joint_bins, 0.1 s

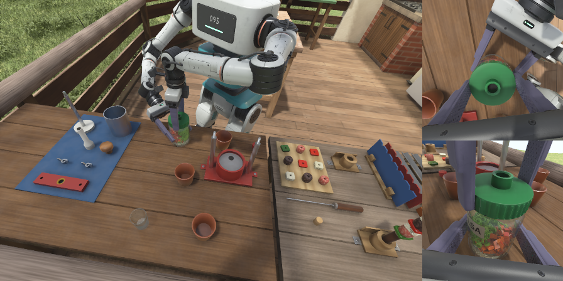R joints 35 31 -64 92 -78 40 -68, 407 79 47, 0 91 -42, 100 0 0, 88. L joints 93 26 -99 107 90 -81 -153, 407 72 126, 0 0 -100, -80 -61 0, 85. Torso joints 375. Base. Camera 764 568 670, -51 -44 -74, -70 71 6

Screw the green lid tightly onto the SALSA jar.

128 128 128 128 128 128 128 148 128 128 128 128 128 128 128 202 128 128 128 128
